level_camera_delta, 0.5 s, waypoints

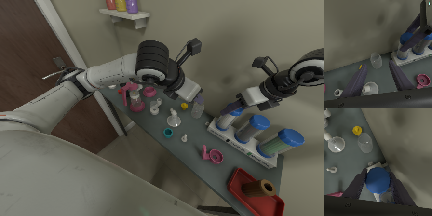R 294 356 298, -10 94 33, 96 0 27, 58. L 123 285 316, 55 72 43, 61 0 -79, 60. Base. Camera 507, 0 75 66, 100 0 0

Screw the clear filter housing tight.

R508501498499619500490 L500500500 B500500500
